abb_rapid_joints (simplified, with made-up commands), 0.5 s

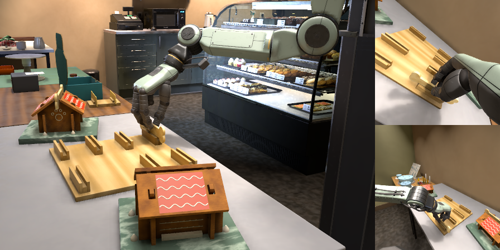R joints 50 2 91 32 -67 -55, 470 -284 65, 6 0 -100, 100 -2 6, 2, tips 19 45 149, 31 66 150, 8 66 150, -13 50 70. Torso joints 822. Camera 898 668 371, -47 -83 -29, -87 49 1
MoveAbsJ [49.8,1.9,90.6,31.9,-66.9,-54.7], v10, fine, tool0;
g_MoveTo 2.5;
Set_thumb [19.5,44.6,148.7];
Set_index [30.8,65.9,150.2];
Set_middle [7.7,66.4,149.8];
Set_ring [-13.4,49.6,69.7];
Set_torso [821.5];

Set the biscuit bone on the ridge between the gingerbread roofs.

MoveAbsJ [40.8,0.3,101.0,32.5,-76.8,-53.8], v300, fine, tool0;
g_MoveTo 0.0;
Set_thumb [20.6,54.3,145.9];
Set_index [29.6,60.3,148.3];
Set_middle [7.4,62.0,147.9];
Set_ring [-13.4,52.0,67.3];
